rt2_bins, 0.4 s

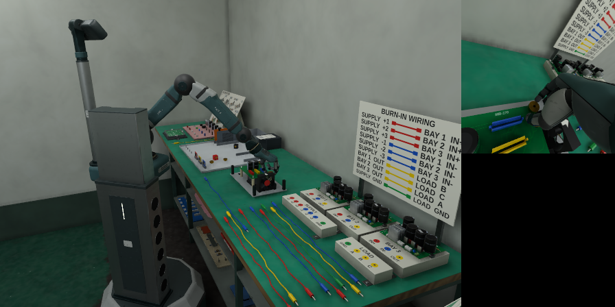R 219 -604 878, 23 -2 -97, -8 -100 0, 18, tips 16 24 124, 15 70 125, 6 43 73. Base. Camera -1328 -916 1527, 90 30 -33, 31 -95 -3

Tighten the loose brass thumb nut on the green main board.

0 129 128 129 130 153 162 207 128 128 128 128 128 128 128 128 129 128 128 128
